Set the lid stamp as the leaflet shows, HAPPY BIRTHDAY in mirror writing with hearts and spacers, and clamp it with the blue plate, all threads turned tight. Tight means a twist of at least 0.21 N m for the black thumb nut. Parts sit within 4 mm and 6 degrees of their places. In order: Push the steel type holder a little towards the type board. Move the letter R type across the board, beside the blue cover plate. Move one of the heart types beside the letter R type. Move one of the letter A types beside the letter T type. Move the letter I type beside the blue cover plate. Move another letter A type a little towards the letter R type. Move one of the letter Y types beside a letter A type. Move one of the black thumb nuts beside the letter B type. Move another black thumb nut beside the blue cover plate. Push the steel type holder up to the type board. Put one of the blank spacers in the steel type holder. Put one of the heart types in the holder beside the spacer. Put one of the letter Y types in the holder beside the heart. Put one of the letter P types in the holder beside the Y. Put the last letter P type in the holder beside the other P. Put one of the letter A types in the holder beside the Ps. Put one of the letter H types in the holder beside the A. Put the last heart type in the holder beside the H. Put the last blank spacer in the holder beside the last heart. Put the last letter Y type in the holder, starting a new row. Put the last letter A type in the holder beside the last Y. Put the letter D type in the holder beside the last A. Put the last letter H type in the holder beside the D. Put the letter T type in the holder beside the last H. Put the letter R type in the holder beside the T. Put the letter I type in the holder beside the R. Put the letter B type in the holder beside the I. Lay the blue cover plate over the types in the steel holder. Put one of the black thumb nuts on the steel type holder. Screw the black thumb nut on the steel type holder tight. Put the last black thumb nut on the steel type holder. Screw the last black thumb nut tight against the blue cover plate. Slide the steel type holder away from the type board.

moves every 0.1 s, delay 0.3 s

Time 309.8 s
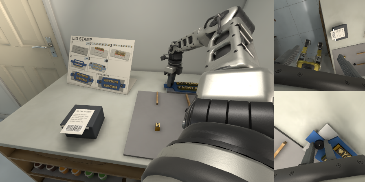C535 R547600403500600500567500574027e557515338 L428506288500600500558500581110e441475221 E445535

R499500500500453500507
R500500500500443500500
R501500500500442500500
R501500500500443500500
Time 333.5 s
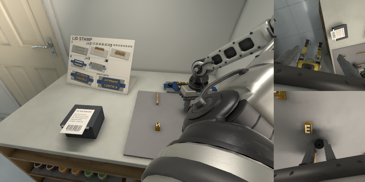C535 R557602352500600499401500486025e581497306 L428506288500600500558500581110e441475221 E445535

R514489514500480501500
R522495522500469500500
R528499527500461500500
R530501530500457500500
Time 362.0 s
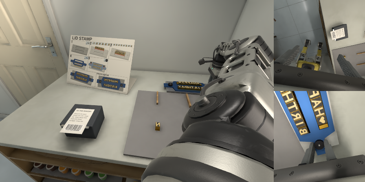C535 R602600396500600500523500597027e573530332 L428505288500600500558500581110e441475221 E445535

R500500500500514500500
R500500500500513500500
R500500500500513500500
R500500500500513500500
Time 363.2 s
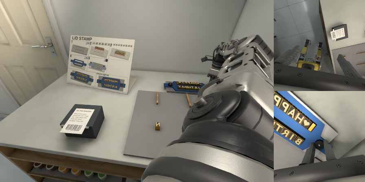C535 R602600396500600500571500570026e572530332 L428505288500600500558500581110e441475221 E445535

R500500500500508500500
R500500500500509500500
R500500500500509500500
R500500500500510500500
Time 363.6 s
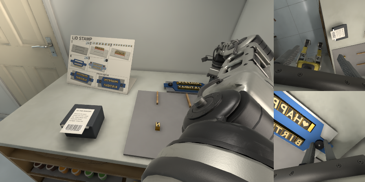C535 R602600396500600500574500567025e572530332 L428505288500600500558500581110e441475221 E445535

R500500500500510500500
hold
hold
hold
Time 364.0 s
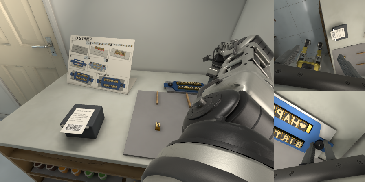C535 R602600396500600500581500559025e572530332 L428505288500600500558500581110e441475221 E445535

R500500500500505500500
R500500500500508500500
R500500500500509501500
R500500500500508501500
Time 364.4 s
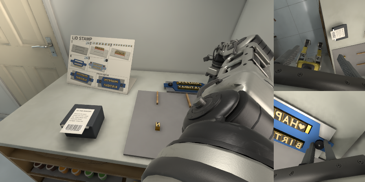C535 R602600396500600500584500554026e572530332 L428505288500600500558500581110e441475221 E445535

R500500500500508500500
R500500500500508500500
R500500499500506500500
hold
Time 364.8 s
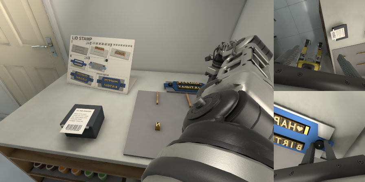C535 R602600396500600500590500544027e572531332 L428505288500600500558500581110e441475221 E445535

hold
R500500500500500500510
R500500500500500500509
hold
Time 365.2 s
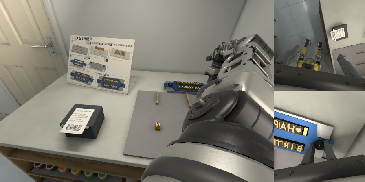C535 R602600396500600500592500539027e572530332 L428505288500600500558500581110e441475221 E445535

hold
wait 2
R500500500500489500500
R500500500500479500477
R500500499500483500500
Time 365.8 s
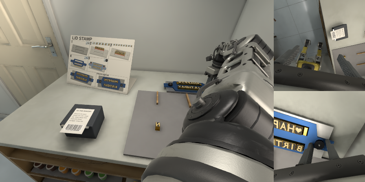C535 R602600396500600500592500539036e572530332 L428505288500600500558500581110e441475221 E445535

hold
R500500500
hold
hold
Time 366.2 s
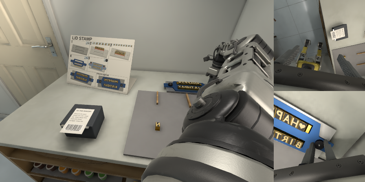C535 R602600396500600500582500557026e572530332 L428505288500600500558500581110e441475221 E445535

hold
R500500500500503500500
R500500500500505500500
R500500500500506500500
R500500500500506500500
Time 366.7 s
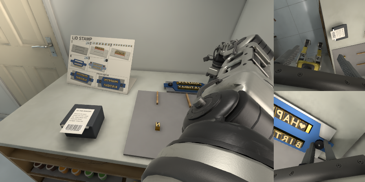C535 R602600396500600500582500557026e572530332 L428505288500600500558500581110e441475221 E445535

R500500500499505500500
R500500500499505500500
R500500500500506500500
R500500500501506500500
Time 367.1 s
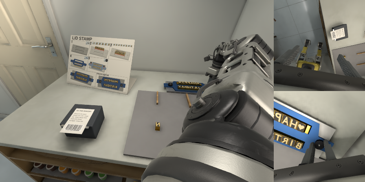C535 R602600396500600500586500551026e572530332 L428505288500600500558500581110e441475221 E445535

hold
hold
R500500500499501500510
hold
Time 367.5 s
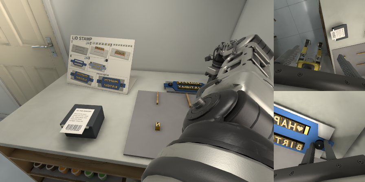C535 R602600396500600500589500546027e572530332 L428505288500600500558500581110e441475221 E445535

R500495499
R500489500500499500500
R497486501500496500500
R492487501500491500500
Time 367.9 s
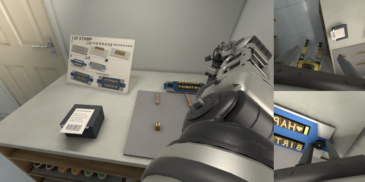C535 R602600396500600499589500545037e571531332 L428505288500600500558500581110e441475221 E445535

R485489502500480500500e506488493
R478493503500470500500
R472497504500462500500
R470499504500459500500
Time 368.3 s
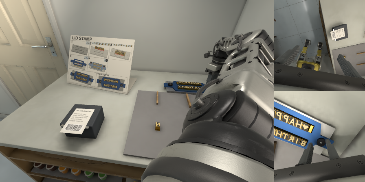C535 R600594396500600499584500554037e573527331 L428505288500600500558500581110e441475221 E445535

R469500504500458500500
R468500504500457501500
R468500504500457501500
R468500505500457500500
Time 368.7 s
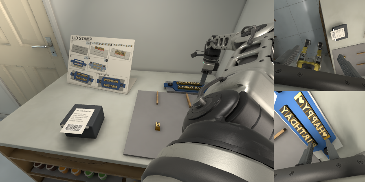C535 R590593398501600499549500587037e574523329 L428505288500600500558500581110e441475221 E445535

R469501505500457500500
R469501504500458501500
R469501504500458501500
R468500504500457500500
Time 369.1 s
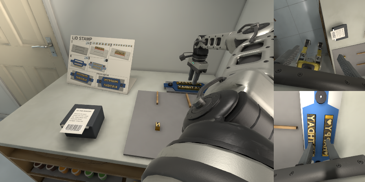C535 R576593400501600500486501599037e574522329 L428505288500600500558500581110e441475221 E445535

R468502504500457500500
R469504505500458500500
R471507504500460501500
R474509504500464501500
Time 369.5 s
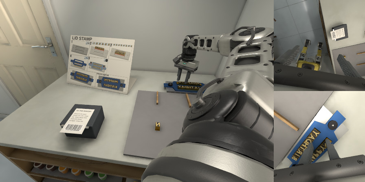C535 R560593402501600500424501565037e572525331 L428505288500600500558500581110e441475221 E445535

R481507503500473500500
R488505502500483500500
R494502500500492500500
R498501500
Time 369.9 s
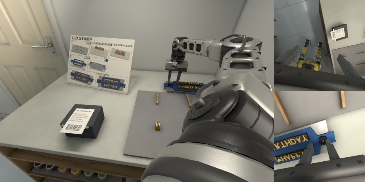C535 R549596403500600499401500514037e569531335 L428505288500600500558500581110e441475221 E445535

hold
hold
R501503499500498501500
R502505498500495501500
R502506499500496500500
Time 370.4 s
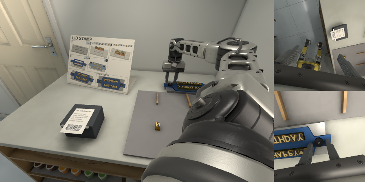C535 R546597404501600499400501504037e567533336 L428505288500600500558500581110e441475221 E445535

R500506500
R500505500
hold
R500501500
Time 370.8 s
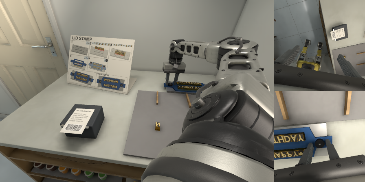C535 R547598403500600499400500499037e568533335 L428505288500600500558500581110e441475221 E445535

R500500500500500500476
R500500500
hold
hold
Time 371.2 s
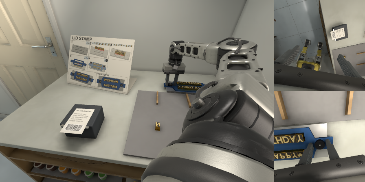C535 R547600403500600499400500499037e568533335 L428505288500600500558500581110e441475221 E445535

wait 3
R500500500500502500500
R500500500500504500500
R500500500500506500500
R501500500500507500500
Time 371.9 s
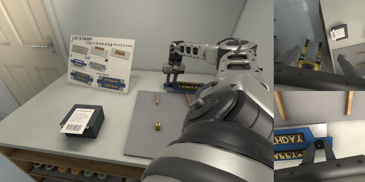C535 R547600403500600499400500499025e568533335 L428505288500600500558500581110e441475221 E445535

R501500500500507500500
R501500500500507500500
R500500501500507500500
R500500501500507499500
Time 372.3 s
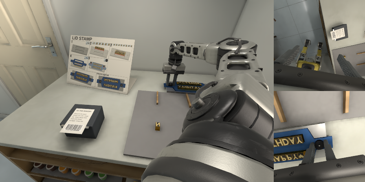C535 R547600403500600499400500506026e568533335 L428505288500600500558500581110e441475221 E445535

R501500500500506499500
R501500500500506500500
hold
hold
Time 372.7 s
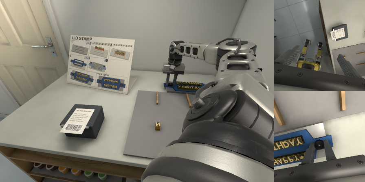C535 R547600403500600499401500515026e567533336 L428505288500600500558500581110e441475221 E445535

R500500500501501500510
R501499500501501499509
R500497500
R499494499
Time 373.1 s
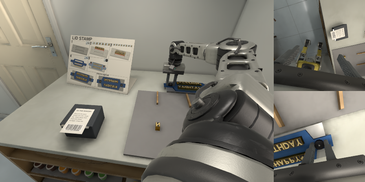C535 R547600403500600499402500519026e568533335 L428505288500600500558500581110e441475221 E445535

R498492497501500500500
R497491492502499500500e509488493
R495493483502498500500
R492496474503498500465
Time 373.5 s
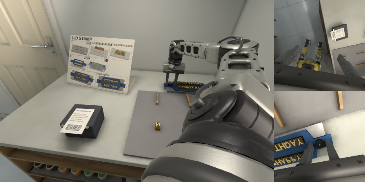C535 R547599403501600500402501519035e568532335 L428505288500600500558500581110e441475221 E445535

R492499469504498499500
R491501470504497500500
R493504477503498500500
R495507485
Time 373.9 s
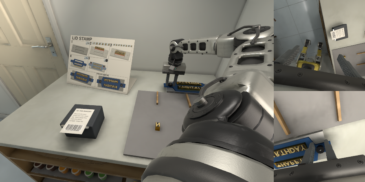C535 R545596396501600504402500517028e573524330 L428505288500600500558500581110e441475221 E445535

R498511493500499500500
R500514499
R500514500
R500511501
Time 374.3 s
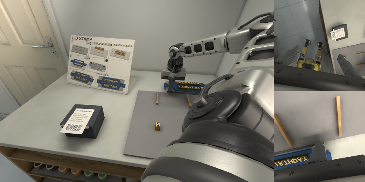C535 R542598386502600509401500515000e577516325 L428505288500600500558500581110e441475221 E445535

R500506503
R501502506
R501499508500502500500
R499499508500503500500
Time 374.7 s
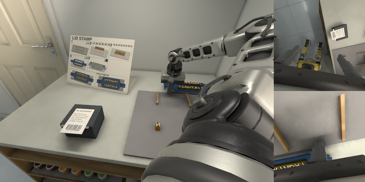C535 R542603386501600509401500514000e576517326 L428505288500600500558500581110e441475221 E445535

R499500511501504500500
R500500515502505500500
R502500520503505500500
R502500522503506500500
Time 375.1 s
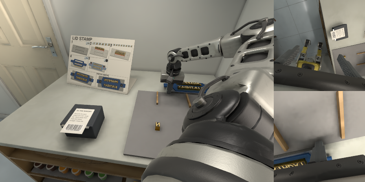C535 R541603388502600507401500516000e575520328 L428505288500600500558500581110e441475221 E445535

R502500521503506499500
R501500520503506499500
R502500519504506499500
R503500518504507499500
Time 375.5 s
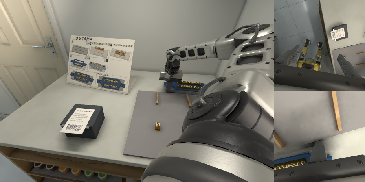C535 R541603392502600507403500523000e573523330 L428505288500600500558500581110e441475221 E445535

R503501519504507499500
R503501519503507499500
R504501519503506499500
R505501518503506499500
